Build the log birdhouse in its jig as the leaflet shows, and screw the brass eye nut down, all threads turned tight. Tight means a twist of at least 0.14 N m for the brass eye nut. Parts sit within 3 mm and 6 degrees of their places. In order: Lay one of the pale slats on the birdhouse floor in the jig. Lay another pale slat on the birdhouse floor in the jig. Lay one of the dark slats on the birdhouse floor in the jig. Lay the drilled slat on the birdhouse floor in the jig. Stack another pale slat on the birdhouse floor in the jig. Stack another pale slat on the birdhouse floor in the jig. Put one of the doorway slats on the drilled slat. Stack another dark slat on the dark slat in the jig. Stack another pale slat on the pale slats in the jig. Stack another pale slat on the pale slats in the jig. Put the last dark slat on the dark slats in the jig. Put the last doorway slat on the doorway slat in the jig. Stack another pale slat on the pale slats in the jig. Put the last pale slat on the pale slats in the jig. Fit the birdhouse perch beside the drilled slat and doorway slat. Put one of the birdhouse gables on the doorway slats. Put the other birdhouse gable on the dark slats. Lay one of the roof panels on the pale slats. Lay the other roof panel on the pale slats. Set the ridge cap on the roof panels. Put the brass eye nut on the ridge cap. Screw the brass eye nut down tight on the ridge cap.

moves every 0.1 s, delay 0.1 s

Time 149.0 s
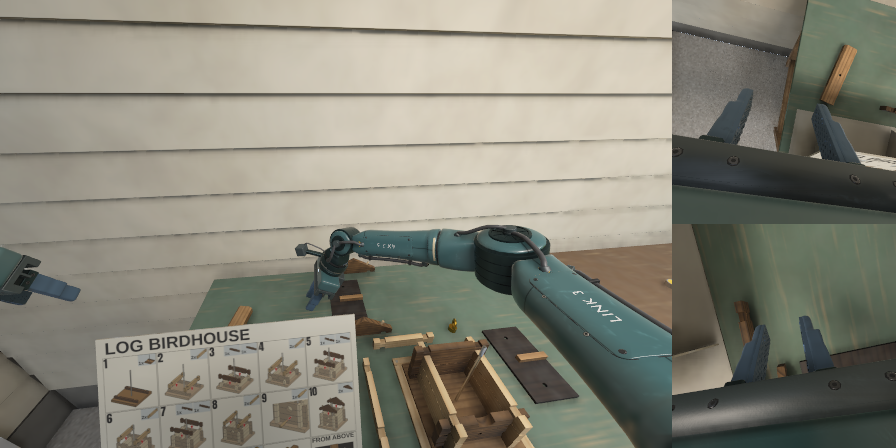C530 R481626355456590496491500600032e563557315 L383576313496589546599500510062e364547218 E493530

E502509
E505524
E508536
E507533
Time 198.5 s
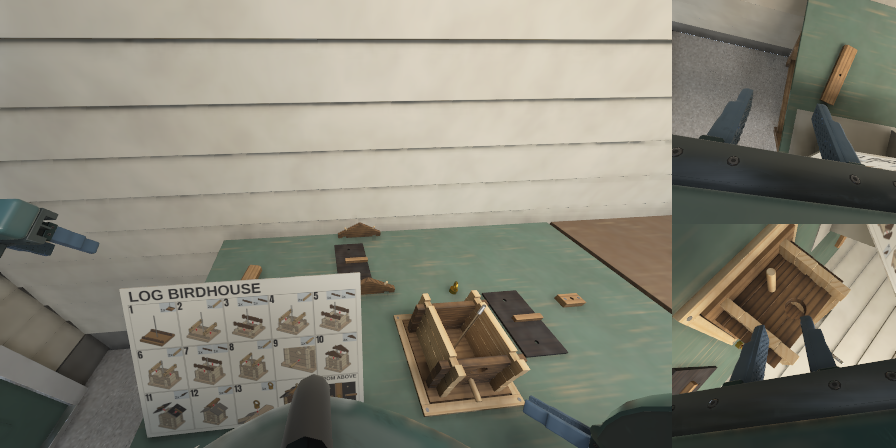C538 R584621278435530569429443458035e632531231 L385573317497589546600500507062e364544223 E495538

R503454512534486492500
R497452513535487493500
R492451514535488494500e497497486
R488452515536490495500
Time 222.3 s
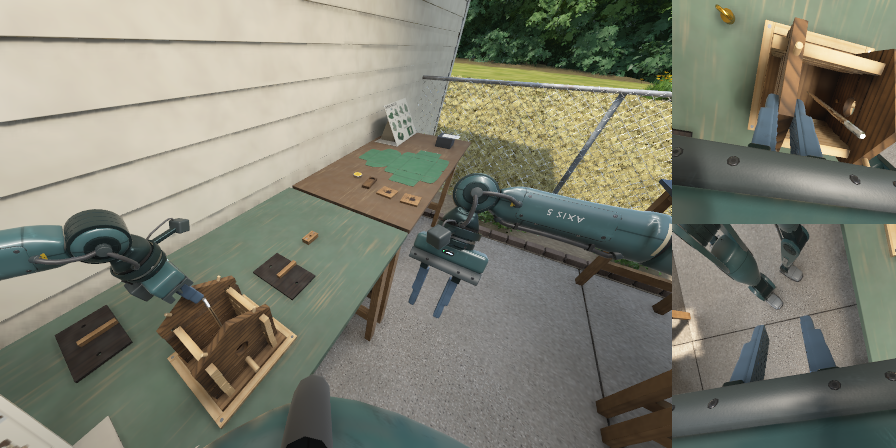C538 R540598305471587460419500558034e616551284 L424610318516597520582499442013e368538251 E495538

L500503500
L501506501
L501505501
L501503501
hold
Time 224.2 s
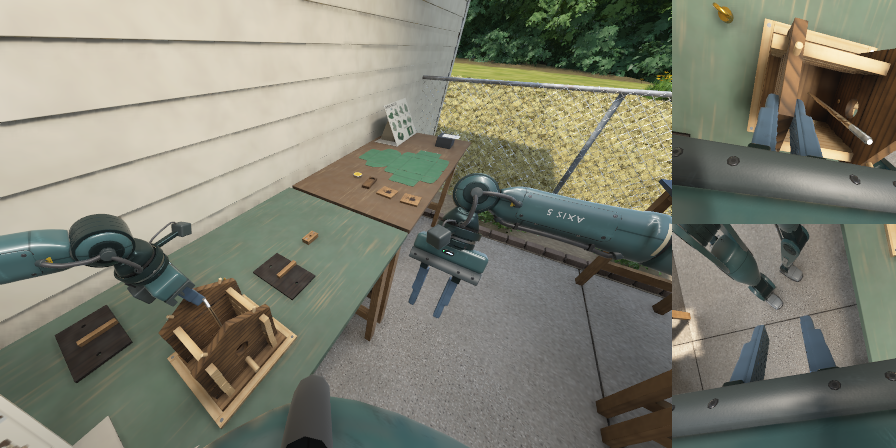C538 R540598305471587460419500558034e616551284 L424612318516597520582499442013e368538252 E495538

L500504499
L500503499
L500502500
hold
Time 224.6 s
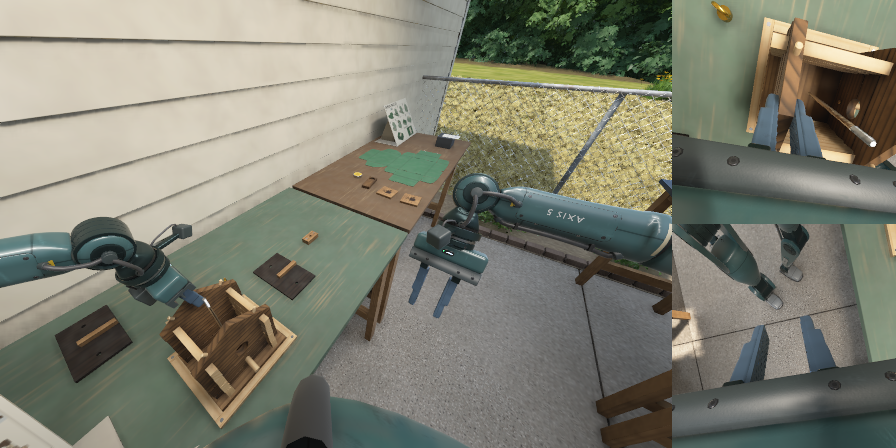C538 R540598305471587460419500558034e616551284 L424613318516597520582499442013e368539252 E495538

hold
L500500500
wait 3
L500500500500500500521
hold
hold
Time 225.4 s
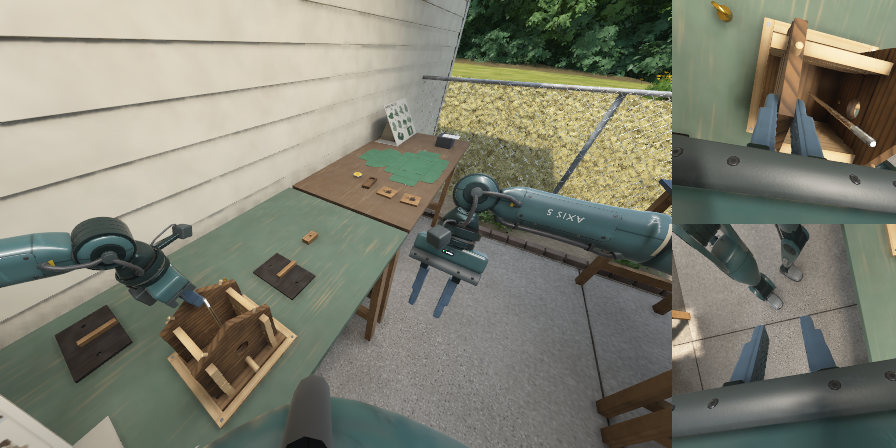C538 R540598305471587460419500558034e616551284 L424613318516597520582499442019e368539252 E495538

hold
hold
hold
L500499500
L500495500
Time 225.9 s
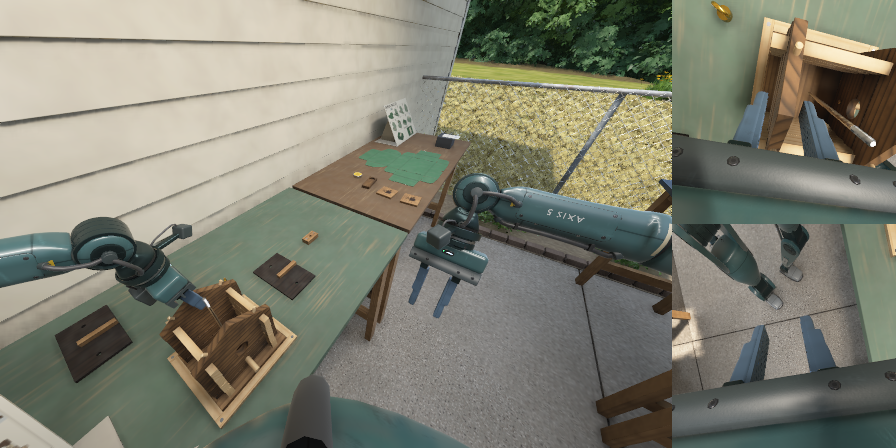C538 R540598305471587460419500558034e616551284 L424613318516597520582499442034e368539252 E495538

L500489500
L500480500
L498474498500500499500
L494473496500501496500
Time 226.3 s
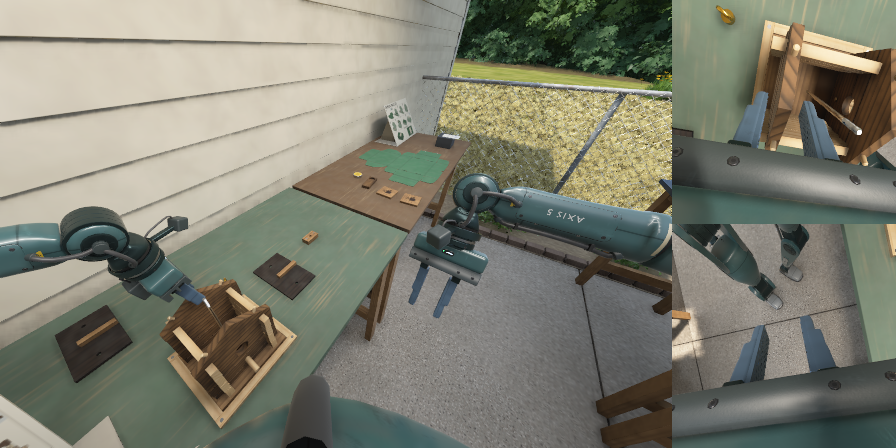C538 R540598305471587460419500558034e616551284 L424605318516597520582499442034e368537250 E495538

L486480494500502492500
L474491492501503487500
L463502492503503484500
L452511494505502483500
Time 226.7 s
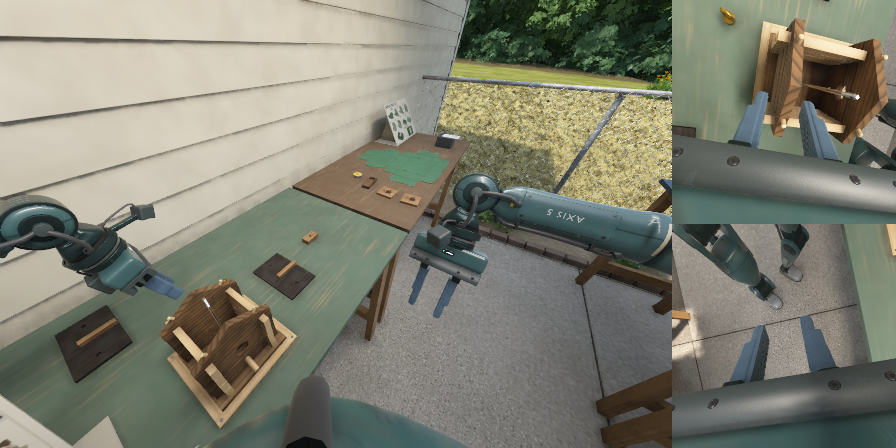C538 R540598305471587460419500558034e616551284 L414600315533592521578486439034e364542235 E495538

L446518497506501485500
L443522500507499490500
L443523502508498495500
L442524503507498499500
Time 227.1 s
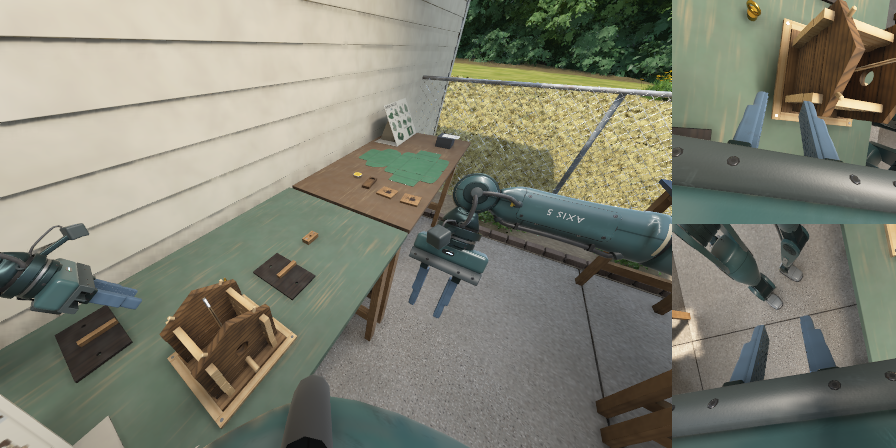C538 R540598305471587460419500558034e617551284 L390609315547583531576479438034e364546225 E495538

L441525502506498502500
L441525502505497505500
L441526501504497507500
L443526499503497509500
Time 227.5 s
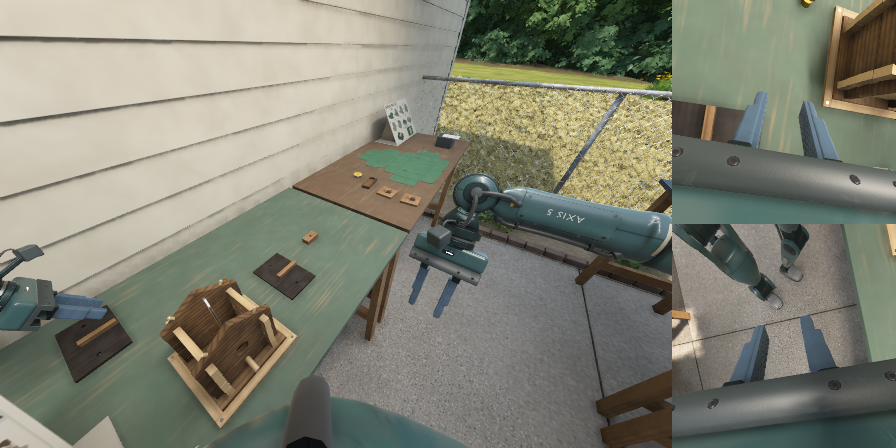C538 R540598305471587460419500558034e617551284 L365620316542582539579488440034e364547228 E495538

L447526498502498510500
L456524497501498509500
L468520498500498507500
L483514499
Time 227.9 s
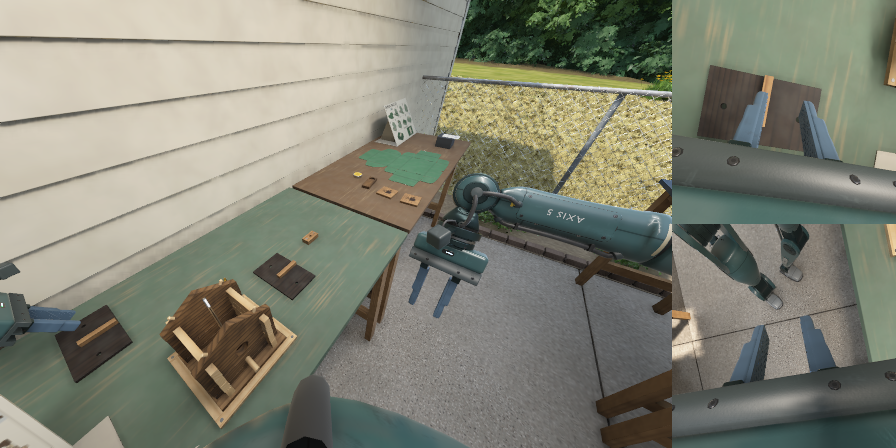C538 R540598305471587460419500558034e617551284 L346630314530586541582499443034e364548234 E495538

L493508500500500502500
hold
hold
hold
hold
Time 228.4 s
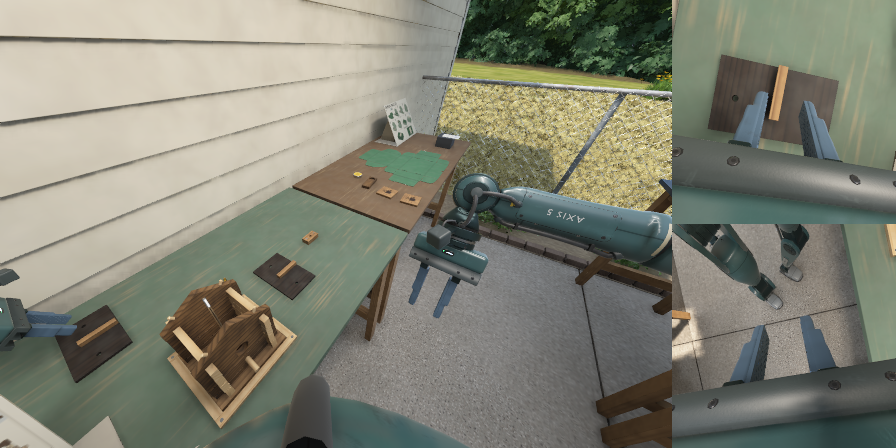C538 R540598305471587460419500558034e616551284 L344632314529587541582500443034e364549236 E495538

hold
L501500500
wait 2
L500505501
L499510502
L499518502e502504514
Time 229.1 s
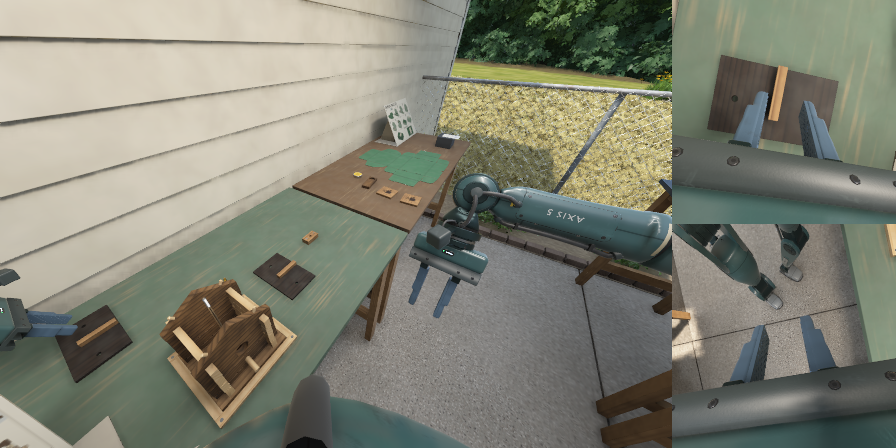C538 R540598305471587460419500558034e616551284 L344633315529586541582500443034e365550237 E495538

L499524502e503507518
L499527503
L499526501
L499519500
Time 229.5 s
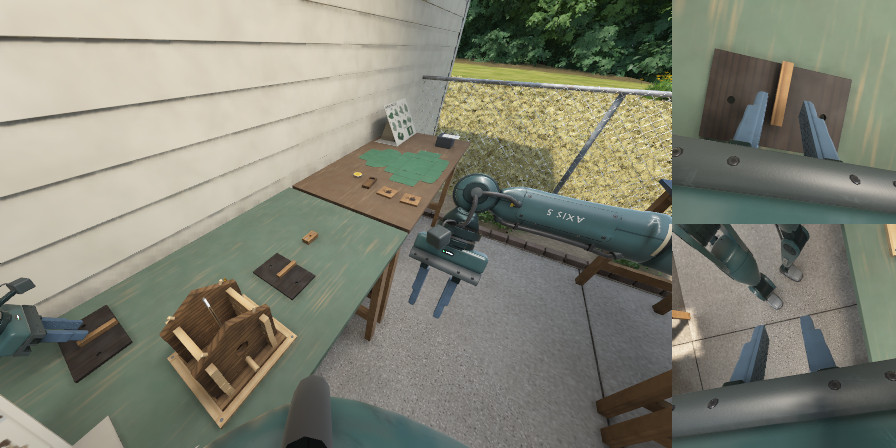C538 R540598305471587460419500558034e616551284 L344642315529587541582500443034e366552243 E495538

L500512500
L500506500
hold
hold
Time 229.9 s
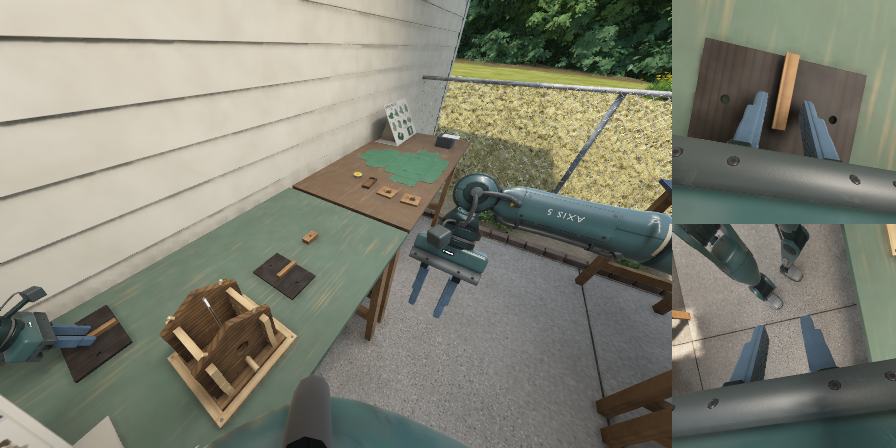C538 R540597305471587460419500558034e616551284 L344648315529587541582500443034e367556246 E495538

hold
L500500500500500500466
hold
hold
hold
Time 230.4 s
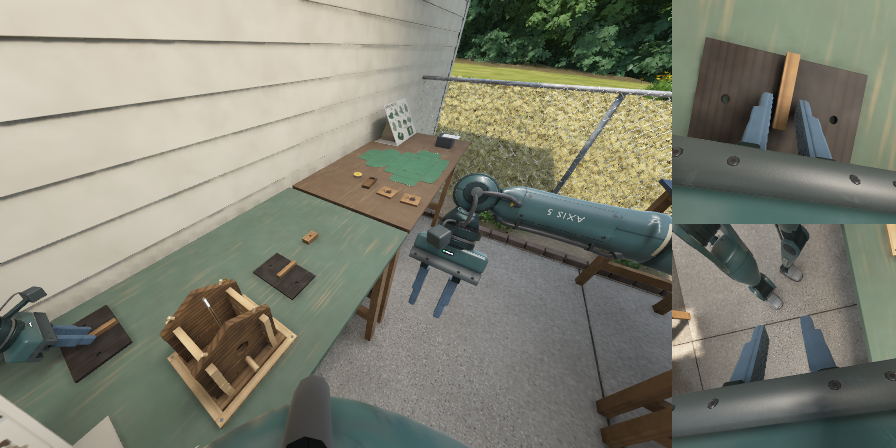C538 R540597305471587460419500558034e616551284 L344648315529587541582500443020e367556246 E495538

hold
hold
L500498500
L500495500
L503489499500503500500
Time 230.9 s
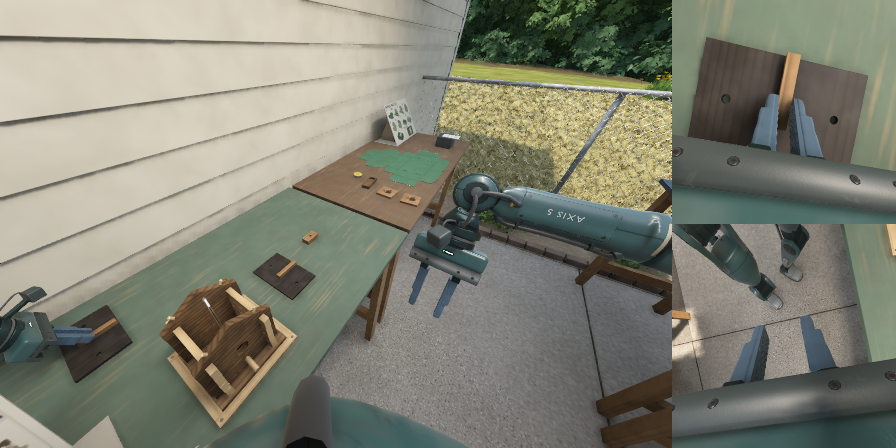C538 R540597305471587460419500558034e617551284 L344647315529587541582500443013e367556246 E495538

L508482497499507501500
L514475495498514502500
L521469493497522502500
L527466491497528503500
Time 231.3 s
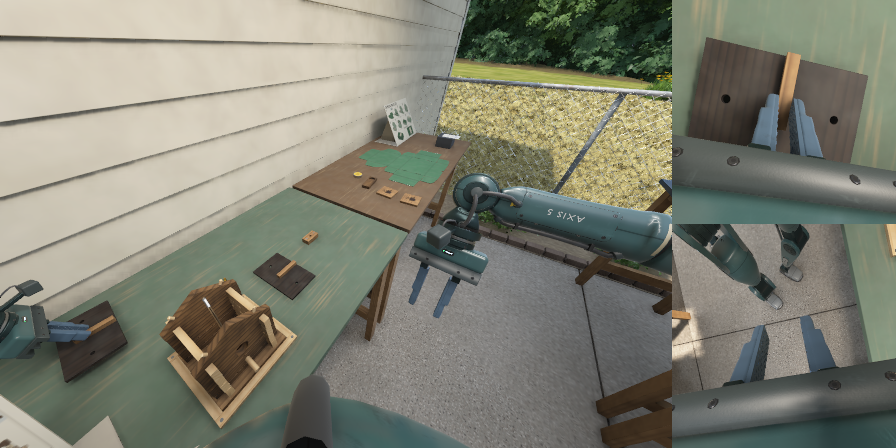C538 R540597305471587460419500558034e617551284 L348639314532588535572501431013e365550241 E495538

L532464489497533505500
L535464487497537505500
L535464487497538506500
L534465488498538506500
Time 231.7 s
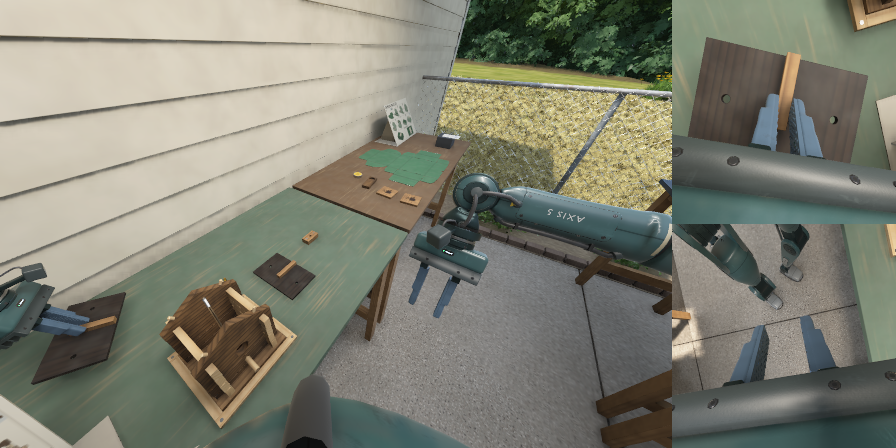C538 R540597305471587460419500558034e616551284 L360626310538591516537501407013e365546236 E495538

L534464489499538506500
L533464489500537505500
L533464489501537505500e501492500
L533465489502537506500e501492502
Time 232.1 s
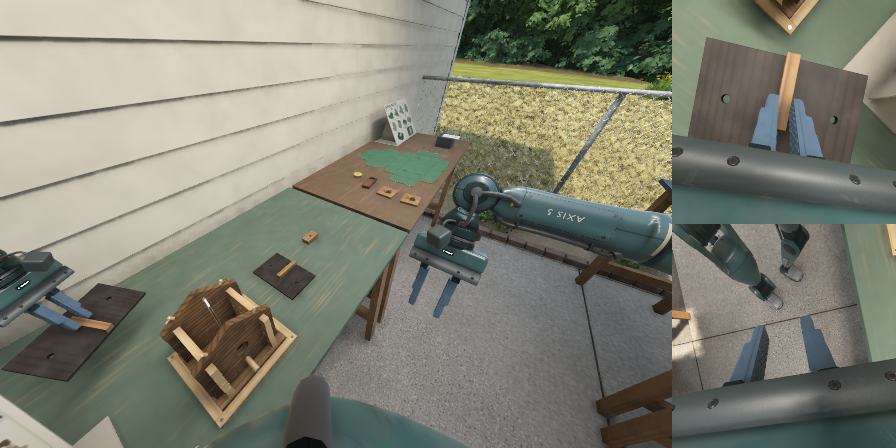C538 R540597305471587460419500558034e616551284 L374610305532595495483501401013e364544234 E495538

L532467490502538506500e501492504
L532473491503538505500e501493505
L532479492504537504500
L532486492504537503500
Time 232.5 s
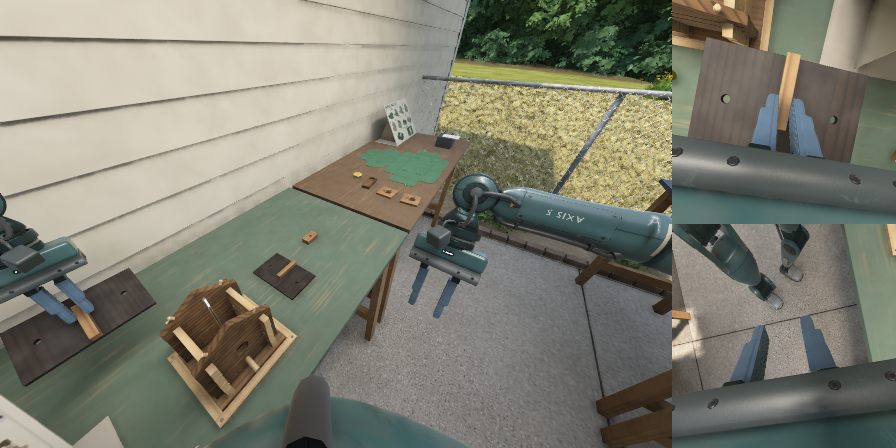C538 R540598305471587460419500558034e616551284 L387597301518597485434500425013e364541235 E495538

L532493492504537503500
L532497493505537502500
L533498494506537502500
L533501494506537501500
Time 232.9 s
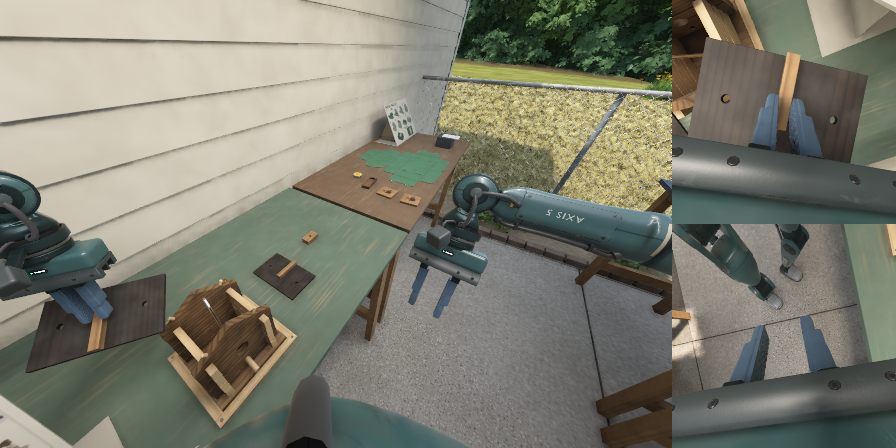C538 R540598305471587460419500558034e616551284 L401593297505599486404500471013e365539238 E495538

L533505494506536500500
L533510495506535499500e502495509
L532516496506534498500
L528520497504529498500
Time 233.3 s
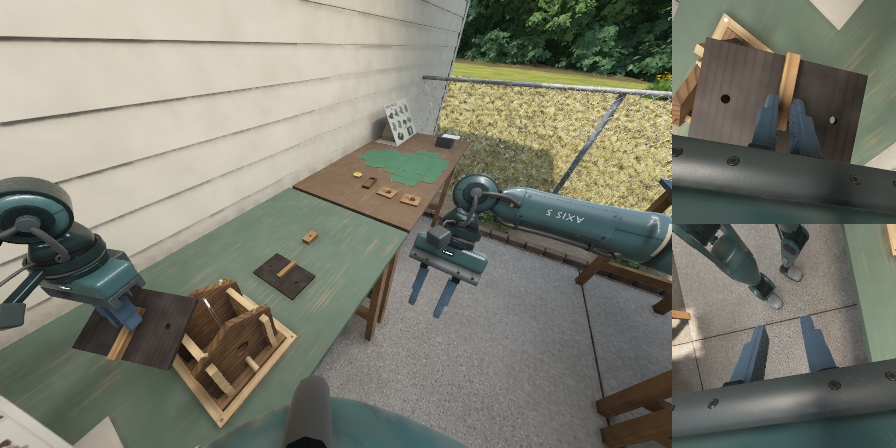C538 R540598305471587460419500558034e616551284 L417596295498600496405500531013e366537243 E495538

L522521498503522498500
L515517500502514499500
L508511501501507499500
L504506502
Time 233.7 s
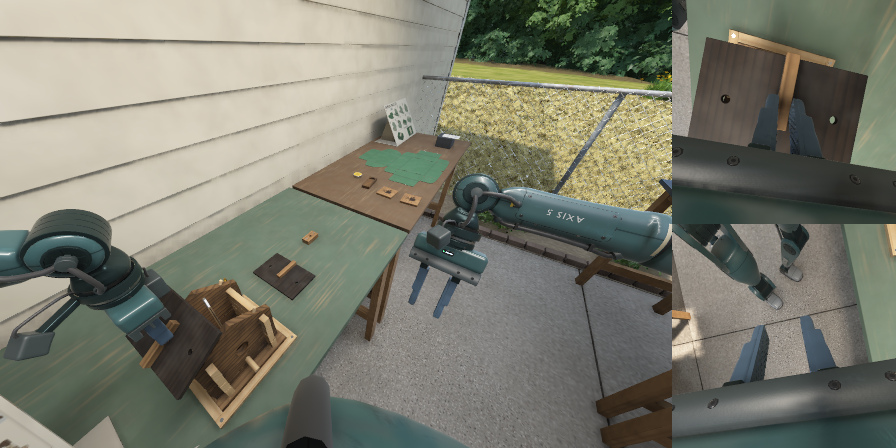C538 R540598305471587460419500558034e616551284 L425604294500600500418500557013e367538248 E495538

hold
L500500500500500500500
hold
hold
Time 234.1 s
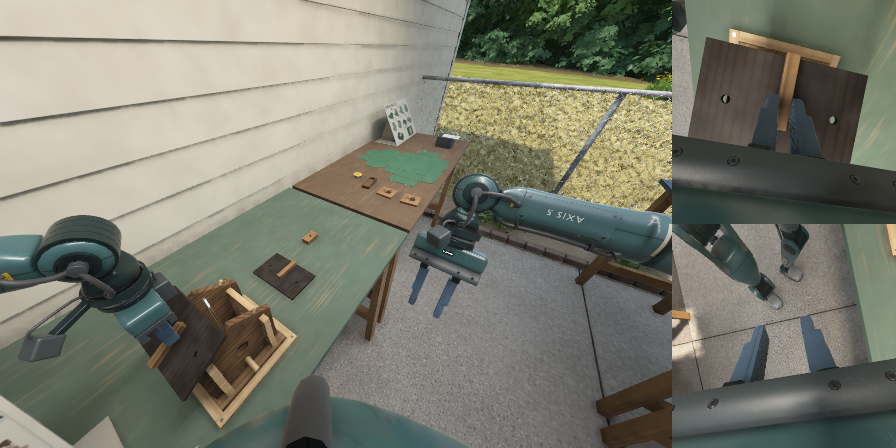C538 R540598305471587460419500558034e616551284 L426605294500600500418500558013e367538248 E495538

L499502500
L499505500499500499500
L500506501
L501505501
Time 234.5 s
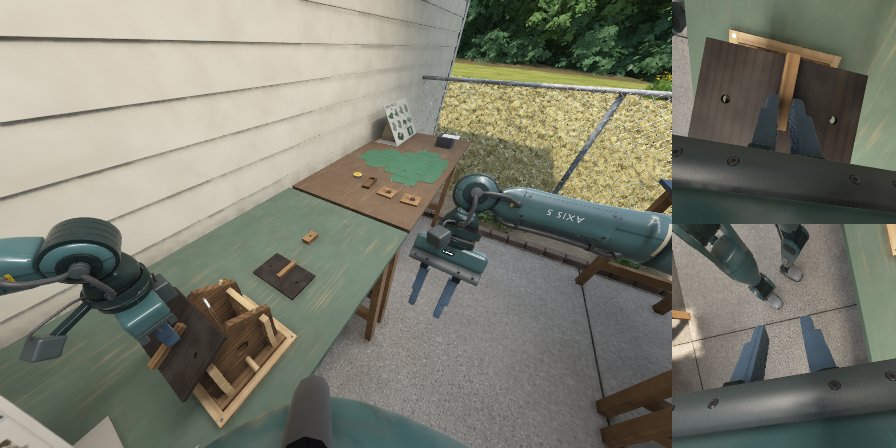C538 R540598305471587460419500558034e617551284 L426607294501600499418502558013e367539248 E495538

L501503501
L501502501
L501502501
hold
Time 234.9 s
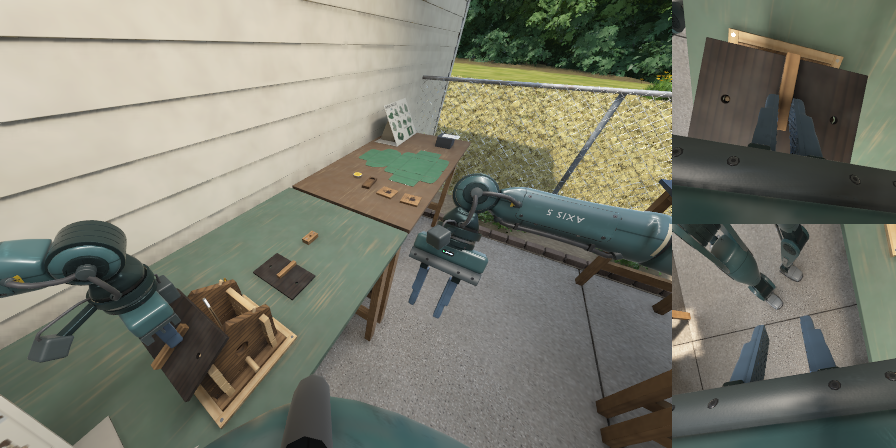C538 R540598305471587460419500558034e616551284 L426608295501600499418502558013e367539249 E495538

hold
hold
L501502501
L502504502
L502504502
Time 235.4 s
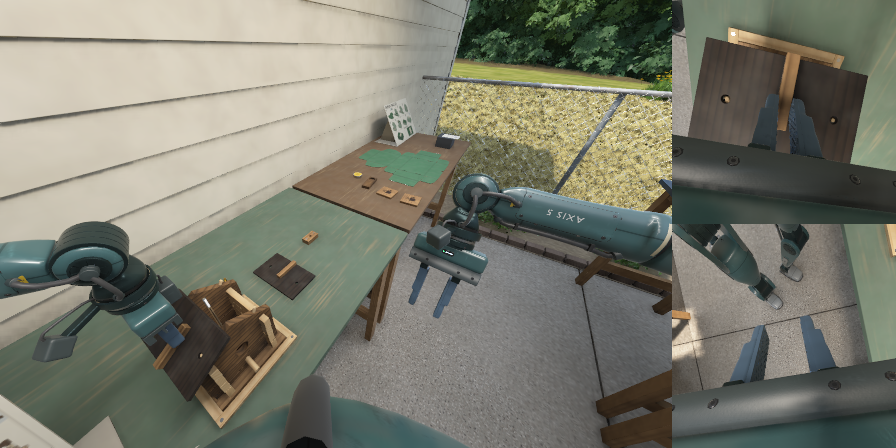C538 R540598305471587460419500558034e616551284 L427609295501600499418502557013e368539250 E495538

L501503502
hold
L500500500
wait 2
L500500500500500500521
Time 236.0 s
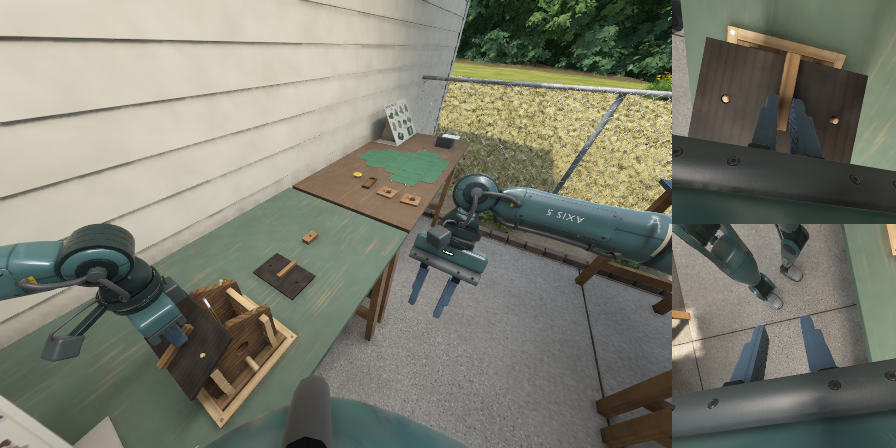C538 R540598305471587460419500558034e616551284 L427610296501600499418502557013e368539251 E495538

hold
hold
hold
hold
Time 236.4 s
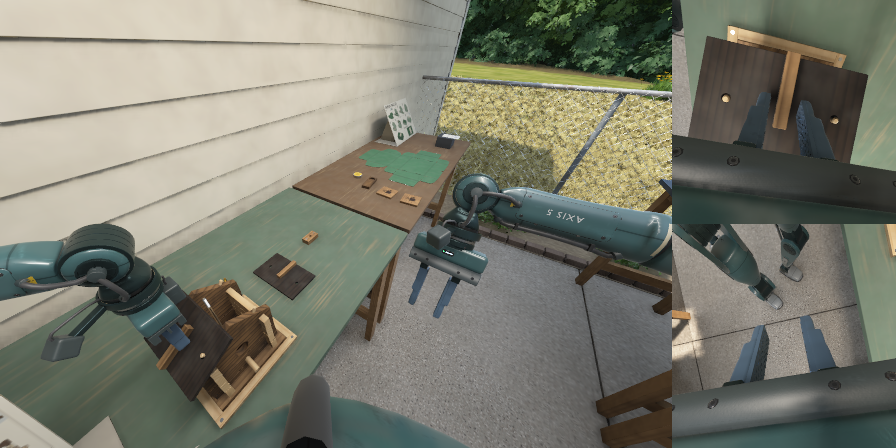C538 R540598305471587460419500558034e616551284 L427610296501600499418502557034e368539251 E495538

hold
L500499500
L499497499
L498494497
L497491495
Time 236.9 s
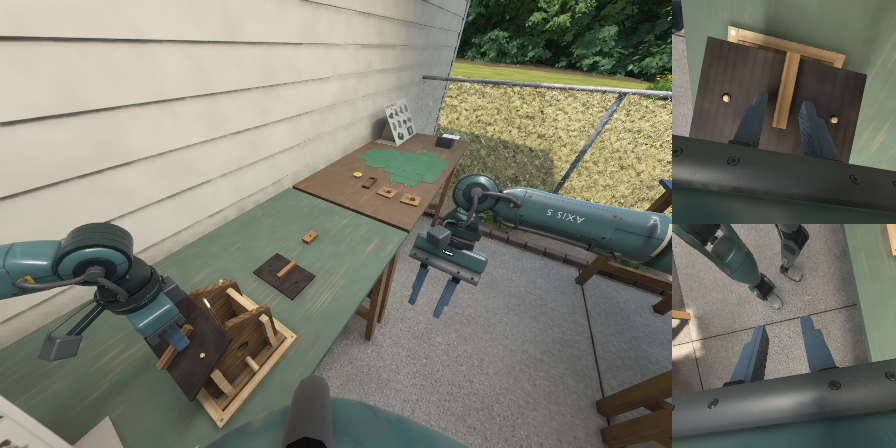C538 R540598305471587460419500558034e616551284 L427609295501600499418502558034e368539250 E495538

L497487495500498500500
L498482497500495500500
L500479503499489500500e502489501
L504478510498482501500e505487512
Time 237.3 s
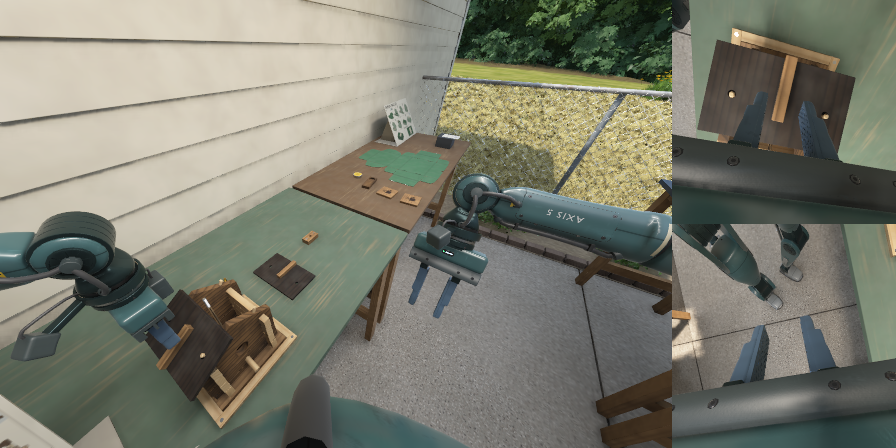C538 R540597305471587460419500558034e617551284 L426601294501600499414502551034e367537248 E495538

R500500500 L507478519498474501500e509486521
L511479525497468500500
L513482528497464500500
L514487529497463500500
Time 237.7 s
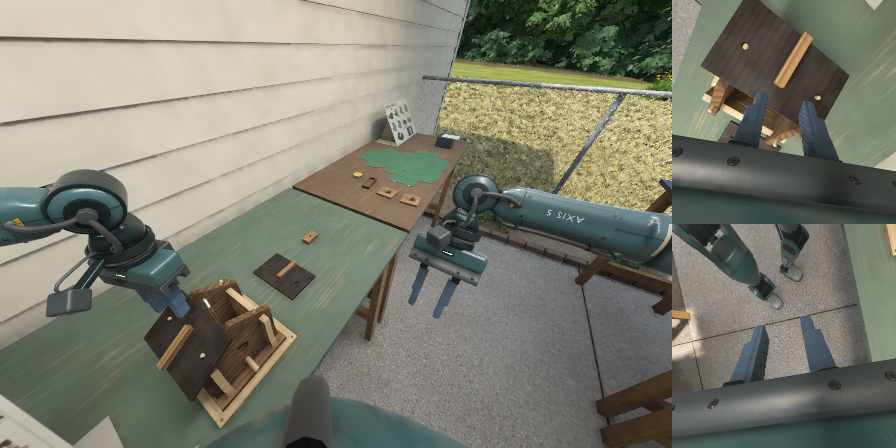C538 R540598305471587460419500558034e617551284 L429593302501600496401502516034e370533255 E495538

L514494530497462500500
L513501530497462499500e516491524
L513508530497462499500e517494524
L514515530498462499500
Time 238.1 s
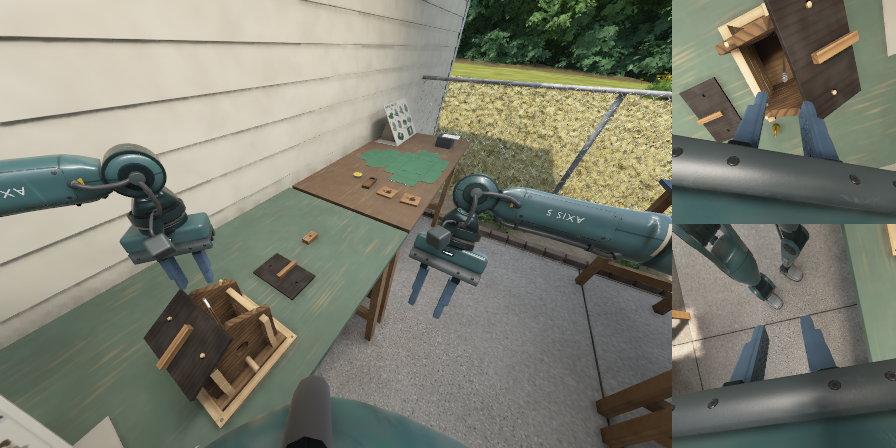C538 R540598305471587460419500558034e616551284 L435592315505600492408501461034e377529266 E495538

L515521530498463498500
L514523531498463497500
L514523531499462497500
L514524531499462498500
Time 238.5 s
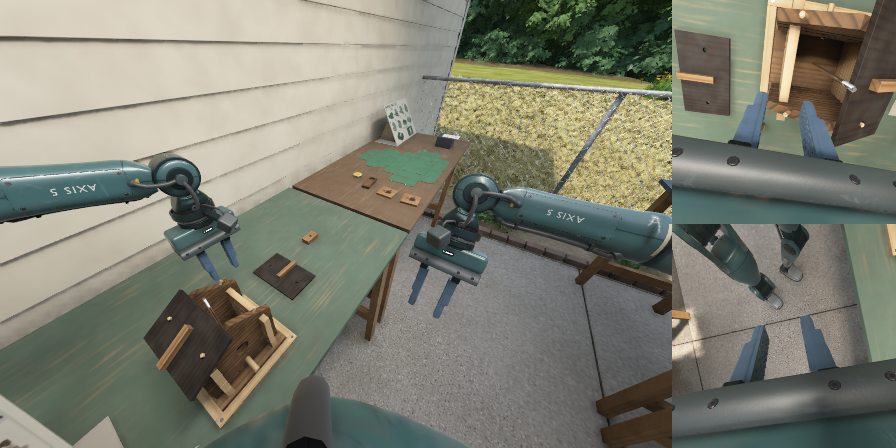C538 R540598305471587460419500558034e617551284 L441602330512599493448501414034e386532278 E495538

L514524532499462497500e517509519
L514524532500462497500e517508517
L513524532501462497500e517509516
L513524532501463497500
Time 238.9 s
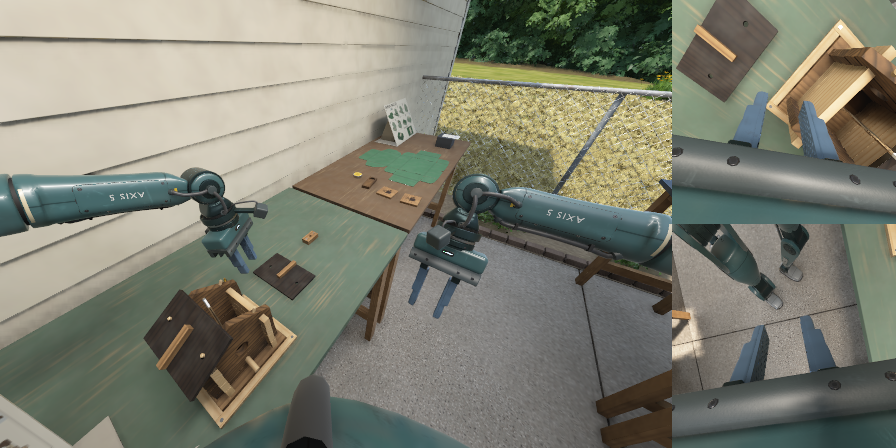C538 R540598305471587460419500558034e616551284 L447610342517598499495500400034e391534284 E495538

L513524533501462496500
L513524533501462497500
L512524532502463497500
L512524530502465497500
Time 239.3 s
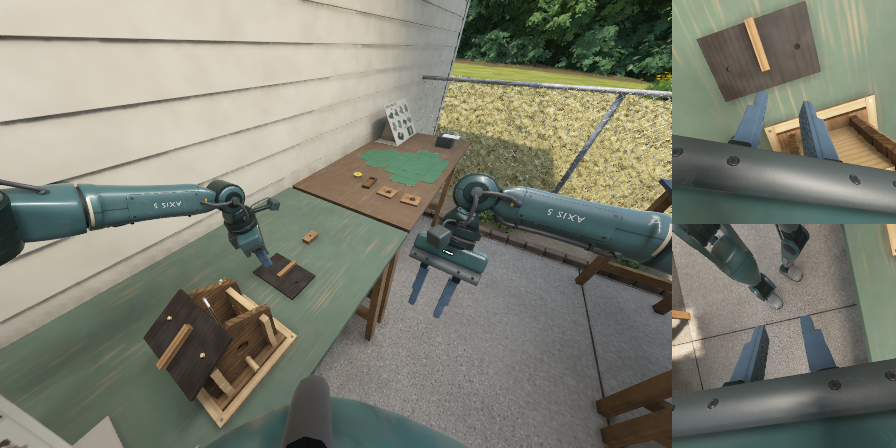C538 R540597305471587460419500558034e616551284 L453622357519597512554500416034e402541293 E495538

L510523526502470498500
L507520520502476499500
L504515514502484499500
L502510507501491499500
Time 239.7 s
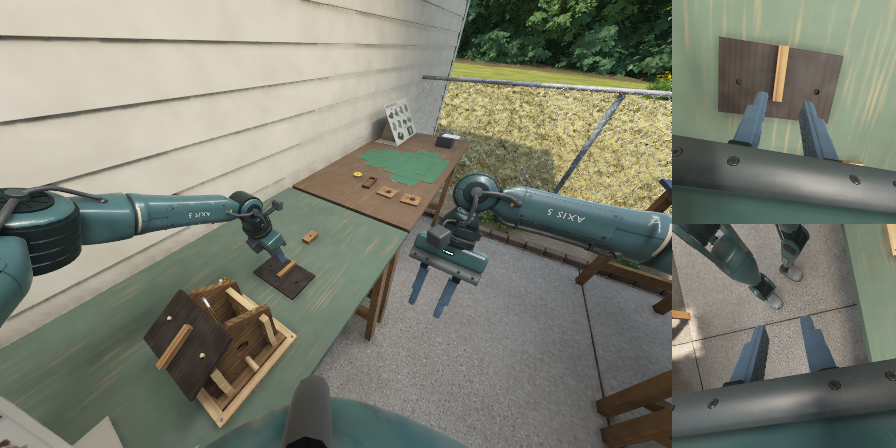C538 R540597305471587460419500558034e616551284 L456631366515597520580500440034e410546297 E495538

L501506503
hold
hold
hold
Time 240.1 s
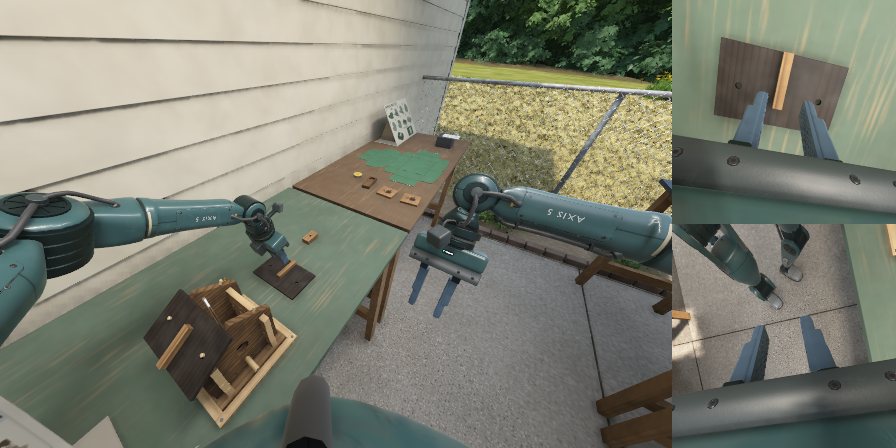C538 R540597305471587460419500558034e616551284 L457632367515597521582500442034e411547298 E495538

L500504500
L500510501
L500519501
L500524502
L500527501
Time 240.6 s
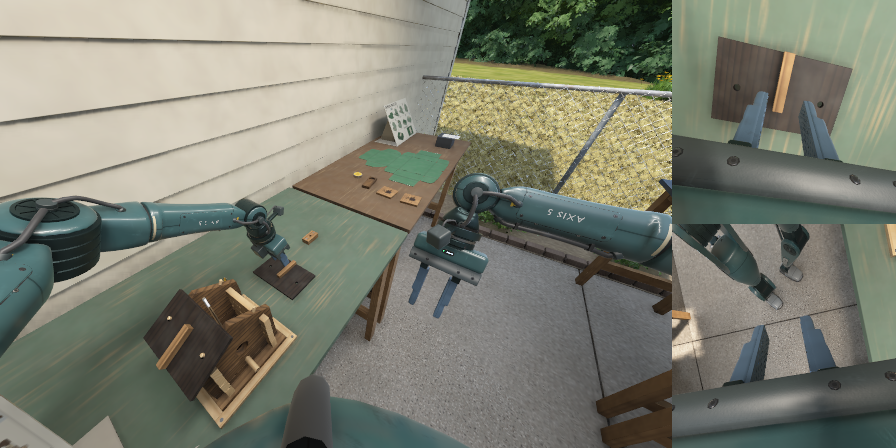C538 R540597305471587460419500558034e616551284 L456638367515597521582500442034e413552298 E495538

L500525501
L500519500
L500512500
L500506500
